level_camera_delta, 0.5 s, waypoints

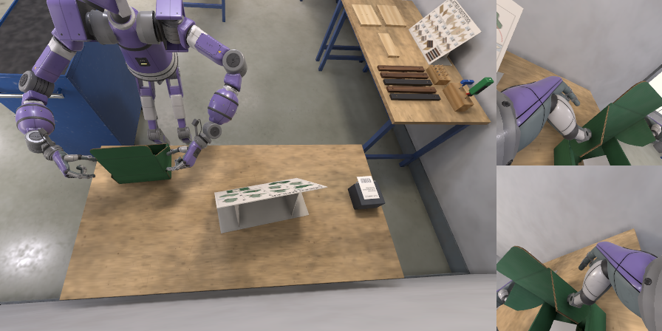R -559 860 395, 93 34 13, 14 0 -99, 37, tips 15 11 124, 15 83 126, 7 43 75, -10 41 66. L -264 860 435, -93 34 -13, -14 0 99, 36, tips 15 -10 124, 15 -79 125, 6 -43 75, -10 -40 66. Base. Camera 1039, 7 89 45, 100 -8 0

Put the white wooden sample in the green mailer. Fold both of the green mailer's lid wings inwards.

R539500514500500500490t500506500i500491500m500500500r500500500 L459500503500500500490t500493500i500508500m500500499r500499500 B500500500
